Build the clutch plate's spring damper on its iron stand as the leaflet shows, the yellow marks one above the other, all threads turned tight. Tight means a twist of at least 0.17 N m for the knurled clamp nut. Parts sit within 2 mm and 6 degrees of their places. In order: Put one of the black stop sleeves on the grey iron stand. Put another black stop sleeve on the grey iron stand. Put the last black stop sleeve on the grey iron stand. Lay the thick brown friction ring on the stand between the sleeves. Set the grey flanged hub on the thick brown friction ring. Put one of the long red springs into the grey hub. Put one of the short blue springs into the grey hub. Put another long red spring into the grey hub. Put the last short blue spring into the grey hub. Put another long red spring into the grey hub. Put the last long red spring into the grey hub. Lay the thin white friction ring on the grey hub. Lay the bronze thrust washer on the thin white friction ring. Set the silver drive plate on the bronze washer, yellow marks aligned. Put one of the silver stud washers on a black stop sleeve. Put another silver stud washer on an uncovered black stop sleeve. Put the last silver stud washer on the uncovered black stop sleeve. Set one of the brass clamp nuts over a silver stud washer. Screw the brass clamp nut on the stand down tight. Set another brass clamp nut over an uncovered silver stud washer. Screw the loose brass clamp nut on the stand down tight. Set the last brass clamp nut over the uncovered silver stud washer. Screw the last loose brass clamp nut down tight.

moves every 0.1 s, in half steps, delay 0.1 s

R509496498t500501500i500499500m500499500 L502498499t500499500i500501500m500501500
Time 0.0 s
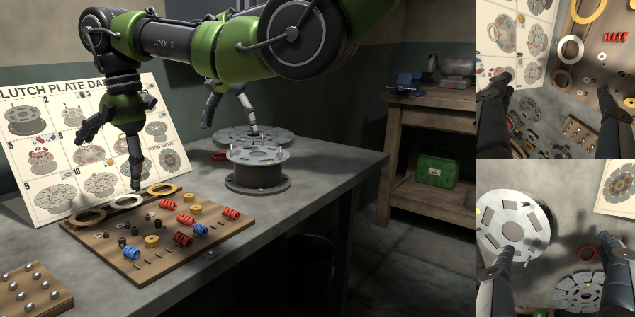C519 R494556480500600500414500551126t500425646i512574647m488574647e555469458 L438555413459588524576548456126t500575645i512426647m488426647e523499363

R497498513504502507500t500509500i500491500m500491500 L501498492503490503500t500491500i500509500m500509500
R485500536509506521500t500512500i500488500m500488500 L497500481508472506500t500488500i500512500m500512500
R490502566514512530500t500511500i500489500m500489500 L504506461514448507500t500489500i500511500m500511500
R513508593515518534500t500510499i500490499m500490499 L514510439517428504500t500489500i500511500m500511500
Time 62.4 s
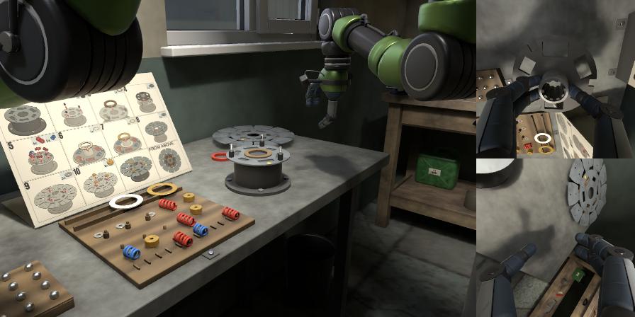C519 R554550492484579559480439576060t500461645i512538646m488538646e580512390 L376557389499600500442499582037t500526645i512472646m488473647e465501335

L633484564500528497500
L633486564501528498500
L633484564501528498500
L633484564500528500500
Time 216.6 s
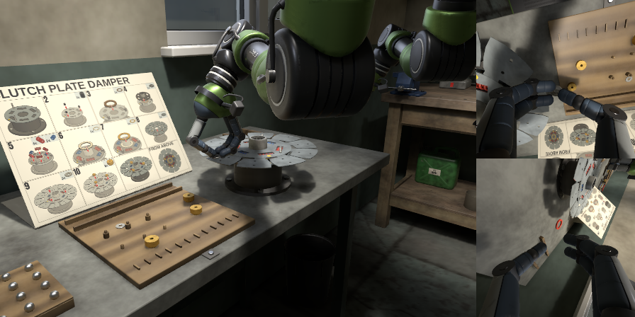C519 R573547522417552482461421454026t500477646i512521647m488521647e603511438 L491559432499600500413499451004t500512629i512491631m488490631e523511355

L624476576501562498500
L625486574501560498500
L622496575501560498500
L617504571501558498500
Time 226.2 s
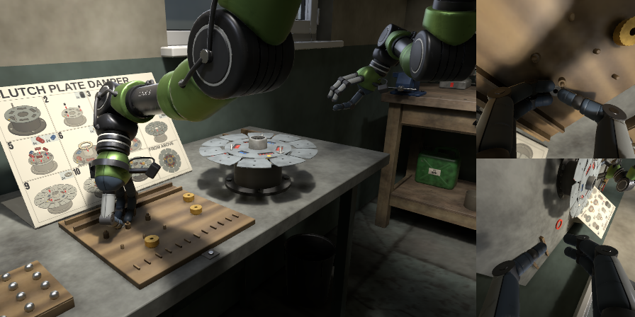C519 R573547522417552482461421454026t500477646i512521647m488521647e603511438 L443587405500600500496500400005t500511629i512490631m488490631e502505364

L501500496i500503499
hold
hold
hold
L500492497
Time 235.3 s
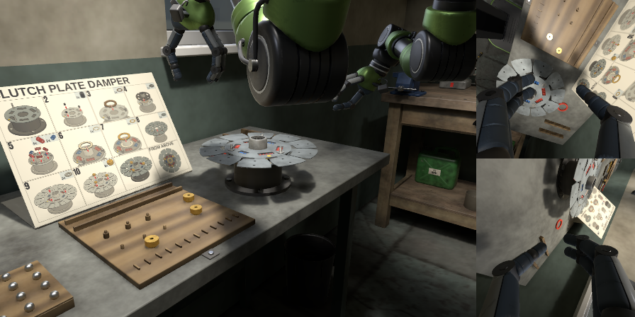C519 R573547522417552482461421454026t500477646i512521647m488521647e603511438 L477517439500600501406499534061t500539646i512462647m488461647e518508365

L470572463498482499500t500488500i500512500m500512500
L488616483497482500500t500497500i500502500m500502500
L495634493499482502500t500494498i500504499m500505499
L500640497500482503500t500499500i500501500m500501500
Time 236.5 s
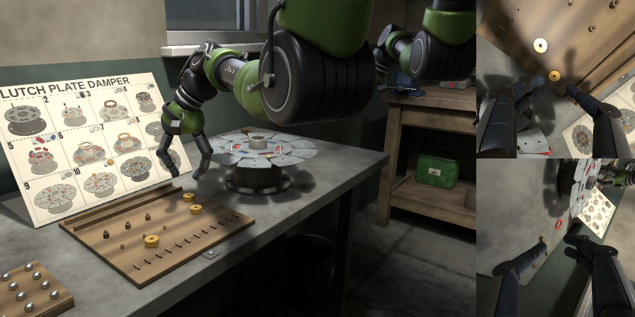C519 R573547522417552482461421453026t500477646i512521647m488521647e603511438 L471571433500600499401500512032t500525645i512476646m488475646e522511352

L501530498
L500512497
hold
hold
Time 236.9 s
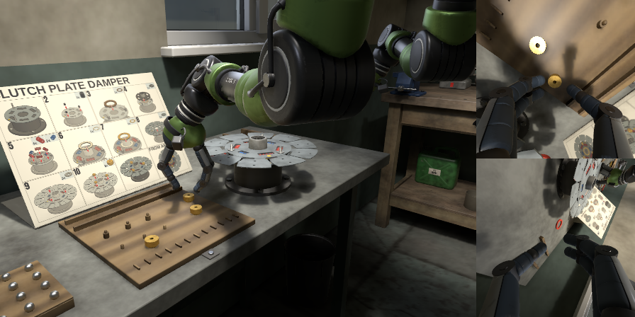C519 R573547522417552482461421453026t500477646i512521647m488521647e603511438 L471577433500600499401500512033t500526645i512476646m488475646e522511352

hold
L500516497
L498532496
L498536496
L498526496
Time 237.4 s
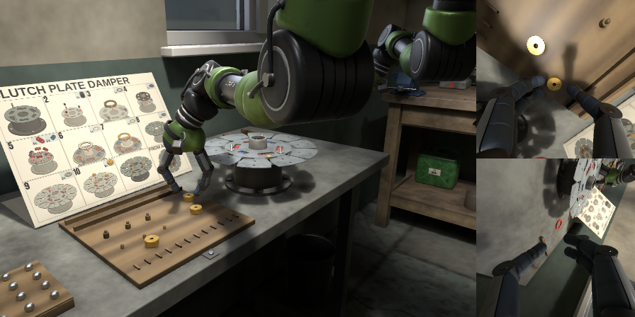C519 R573547522417552482461421454026t500477646i512521647m488521647e603511438 L471580433500600499401500512033t500526645i512476646m488475646e522511352

hold
hold
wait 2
Lt500496500i500504500m500504500
hold
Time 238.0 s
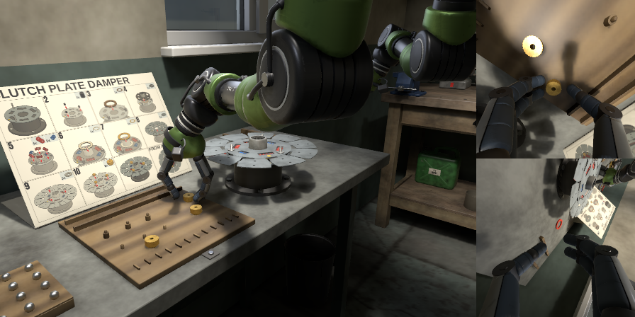C519 R573547522417552482461421453026t500477646i512521647m488521647e603511438 L471582433500600500401500512033t500526645i512476646m488475646e521511353

Lt500496500m500504500
Lt500496500i500504500m500504500
Lt500496500m500504500
Lt500496500i500504500m500504500
Lt500496500i500504500m500504500
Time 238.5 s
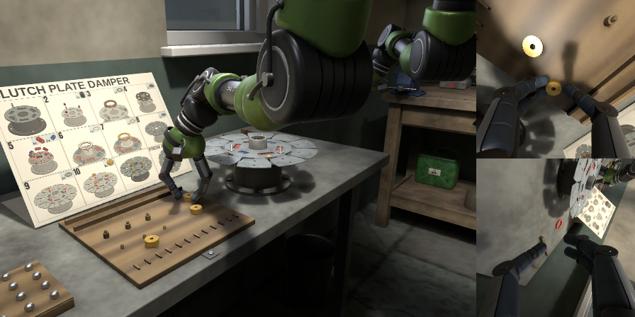C519 R573547522417552482461421454026t500477646i512521647m488521647e603511438 L471582433500600500401500512022t500520645i512481646m488481646e521511353

Lt500496500m500504500
Lt500501500i500499500m500499500
Lt500496498i500502499m500503499
Lt500491496i500506498m500507497
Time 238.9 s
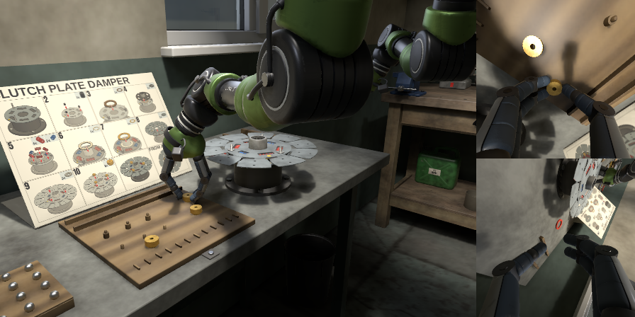C519 R573547522417552482461421454026t500477646i512521647m488521647e603511438 L471582433500600500401500512018t500518646i512483646m488483647e521511353

Lt500487495i500509497m500510497
L501484498t500489496
L501458498i500509497m500510497
L504424501503492500500
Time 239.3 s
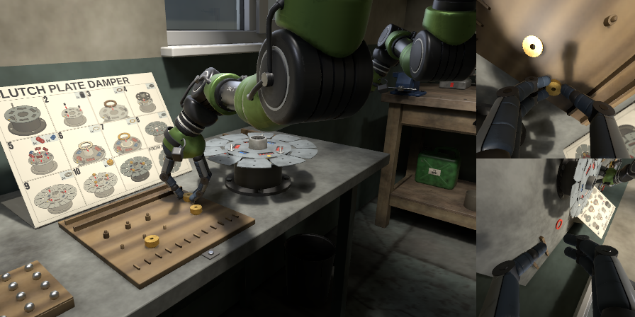C519 R573547522417552482461421454026t500477646i512521647m488521647e603511438 L471582433500600500401500512014t500515644i512484646m488484646e521511352

L511396509503476500500
L524386524500464500500
L542388544500458500500
L560406566498458499500
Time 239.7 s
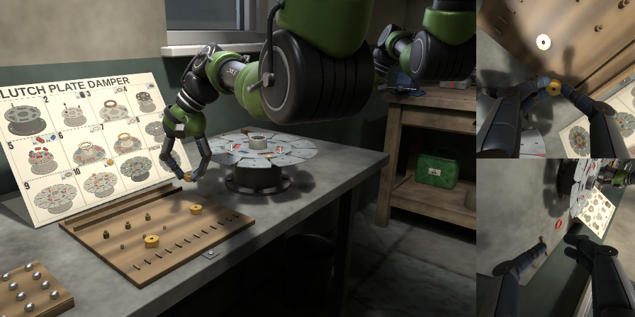C519 R573547522417552482461421453026t500477646i512521647m488521647e603511438 L472568435500600501400500503014t500515644i512484646m488484646e522511353

L574426580498458499500
L583446592498460499500
L589462597500460500500
L591476598500462500500
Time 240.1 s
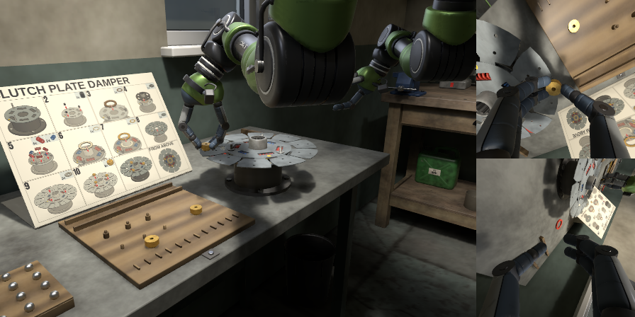C519 R573547522417552482461421454026t500477646i512521647m488521647e603511438 L483555446500600500402500480014t500515644i512484646m488484646e520508366

L592486599501460498500
L591492601501460498500
L591496601501458498500
L589498600500458500500
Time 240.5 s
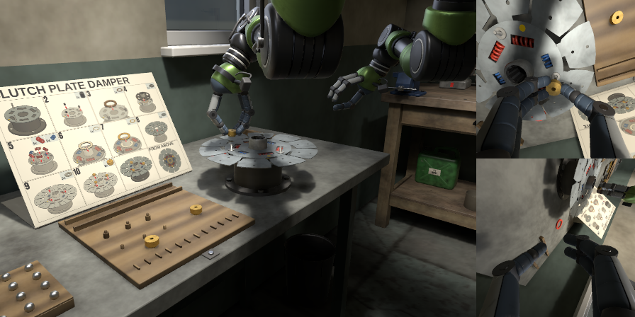C519 R573547522417552482461421453026t500477646i512521647m488521647e603511438 L497553463500600500409500459014t500515644i512484646m488484646e522501384

L588500596500458500500
L574506580501464498500
L552514554501472498500
L529518528501482498500
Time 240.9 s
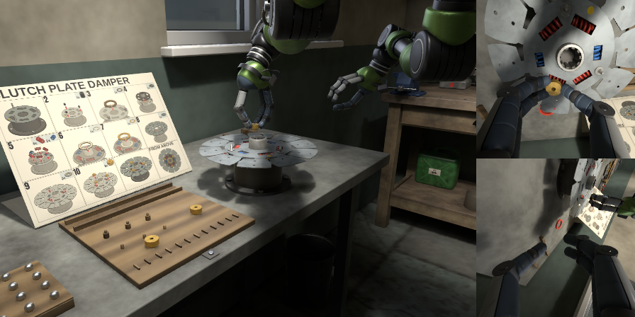C519 R573548522417552482461421454026t500477646i512521647m488521647e603511438 L511553479499600500420499440014t500515644i512484646m488484646e526487403

L512514510
hold
hold
L501500496t500491497m500510496
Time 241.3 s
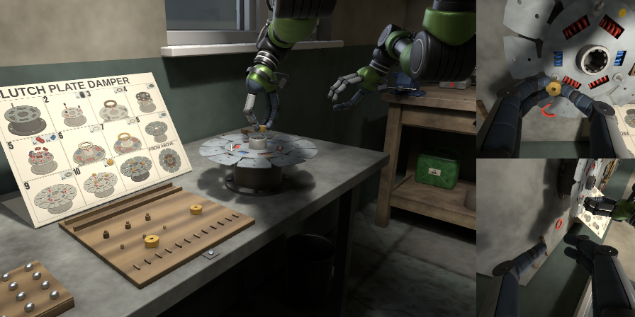C519 R573547522417552482461421453026t500477646i512521647m488521647e603511438 L515556483500600500425500433014t500515644i512484646m488484646e527480410

hold
hold
L500498497
hold
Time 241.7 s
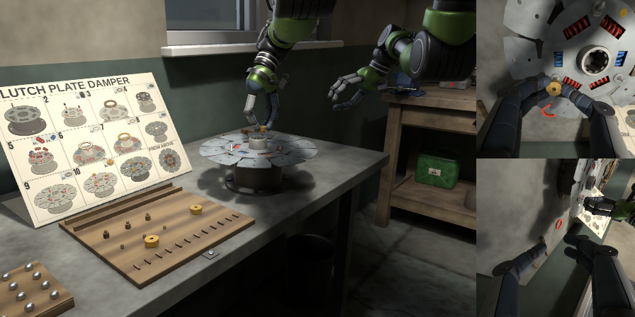C519 R573547522417552482461421454026t500477646i512521647m488521647e603511438 L515556483500600500425500433014t500516644i512485646m488484646e527480410

hold
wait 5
L501496493
L503498490
L503500490
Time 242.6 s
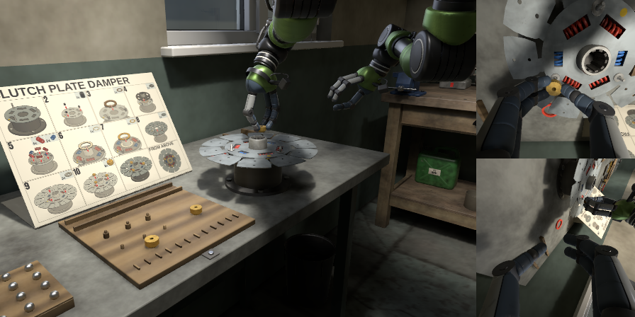C519 R573547522417552482461421454026t500477646i512521647m488521647e603511438 L515556483500600500425500433014t500516644i512485646m488484646e527480410

L502504491
L501508493
L499510494
L501510496
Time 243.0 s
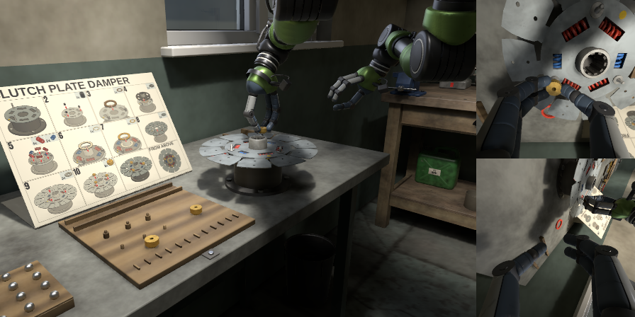C519 R573547522417552482461421453026t500477646i512521647m488521647e603511438 L515557482500600500425500433014t500516644i512485646m488484646e528482409

L500510497
L501510496
L501510496
L500508497500524500500
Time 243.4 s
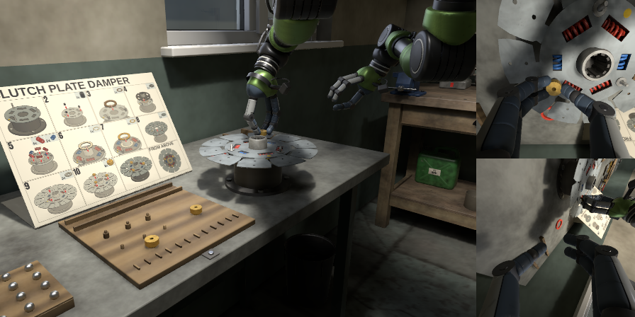C519 R573547522417552482461421454026t500477646i512521647m488521647e603511438 L515559482500600500425500433014t500516644i512485646m488484646e528481409

L500506497500570500500
L500502497500612500500
L500500497502638501500
L500498497500650503500
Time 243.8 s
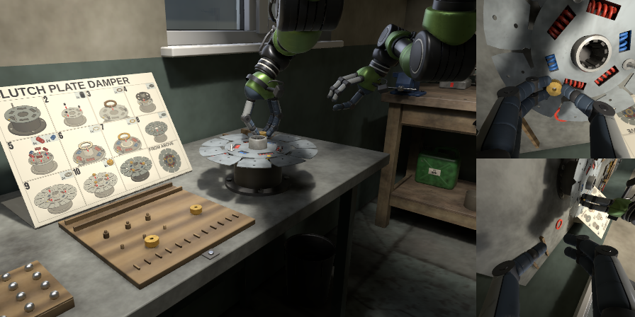C519 R573547522417552482461421453026t500477646i512521647m488521647e603511438 L515560482501600500406501465014t500516645i512485646m488485646e529486405

L500500497500654503500
L500498497502630504500
L498498496503584502500
hold
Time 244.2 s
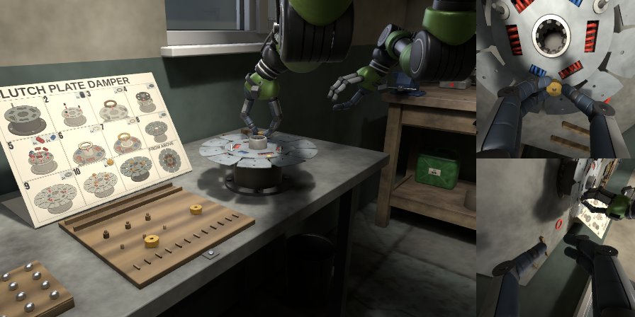C519 R573547522417552482461421454026t500477646i512521647m488521647e603511438 L515560483500600500409500541014t500516645i512486645m488485646e529497390

L498498496502514501500
hold
hold
Lt500493497i500505498m500507497
Lt500497499i500502499m500502499
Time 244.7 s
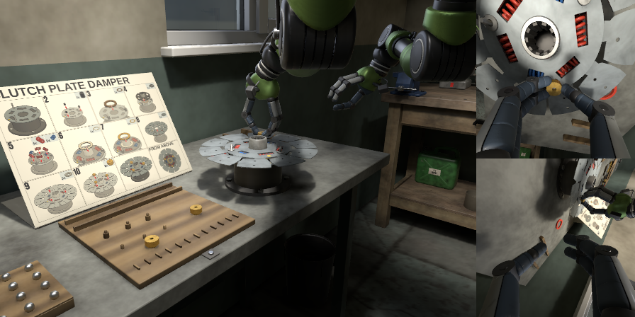C519 R573547522417552482461421454026t500477646i512521647m488521647e603511438 L515560483500600500414499550014t500516645i512485646m488485646e528499387

Lt500501500i500499500m500499500
Lt500502500i500498500m500498500
Lt500503500i500497500m500497500
Lt500504500i500496500m500496500
Lt500505500i500495500m500495500
Li500495501m500495501
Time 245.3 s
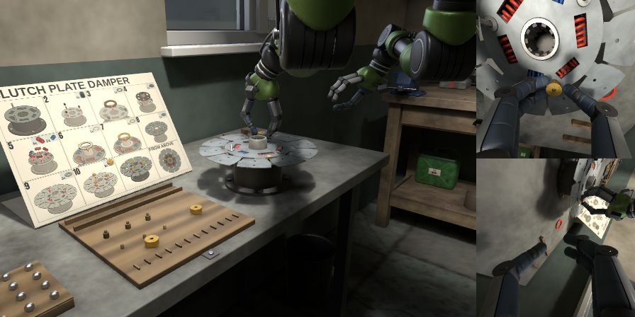C519 R573547522417552482461421453026t500477646i512521647m488521647e603511438 L515560482500600500414499550023t500520645i512481646m488480646e528499387

Lt500503501m500497501
hold
L502498497
L511500493
L522500492
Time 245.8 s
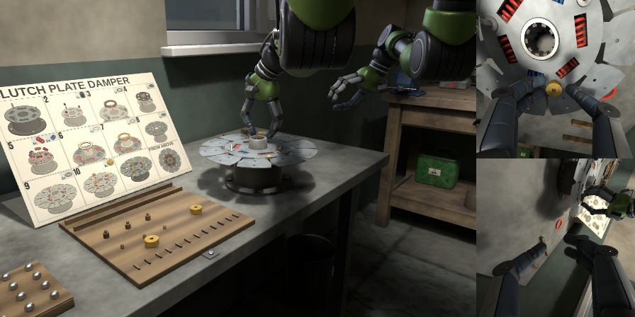C519 R573547522417552482461421454026t500477646i512521647m488521647e603511438 L515560482500600500414499550031t500524646i512477647m488476647e528499387

L542500498
L557498505
L566500491
L565500467t500494498
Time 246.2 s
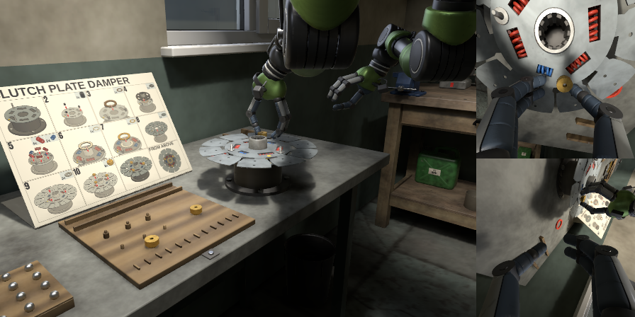C519 R573547522417552482461421453026t500477646i512521647m488521647e603511438 L521560483499600501413499550037t500531647i512477647m488476647e530499387

L537502440498500499500t500491498
L499500430t500492498
R499496494500500500500 L460500450
L437500483t500501500
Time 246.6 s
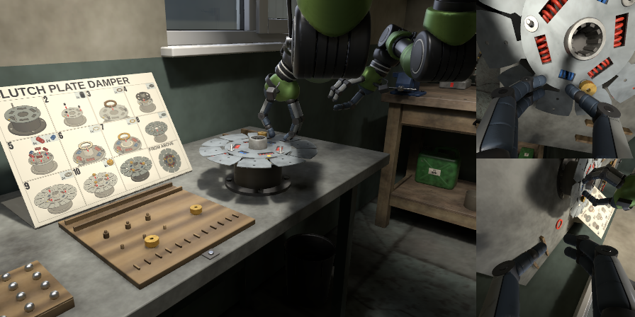C519 R574547522416552482461421453026t500477646i512521647m488521647e603511438 L526560475500600500414499551029t500523645i512477647m488476647e532502381

L442500525
L465500554
L507498559
R502498497 L544496548t500502501
